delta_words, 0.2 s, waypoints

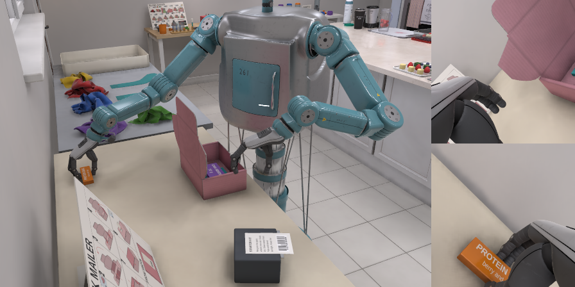R -500 704 1219, 1 100 -1, -91 0 -41, 31, tips 15 21 124, 21 67 125, 4 68 125. L 85 557 966, -17 99 -2, 98 17 12, 77, tips 15 -1 124, 21 -93 126, 4 -93 125. Base. Camera 718, -1 44 90, 100 3 0

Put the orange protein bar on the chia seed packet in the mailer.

R up 9 tipaway 0 close 15t501512498i499490498m500496499 L right 0 tipaway 0 open 1t500500500i500500500m500500500 B500500500
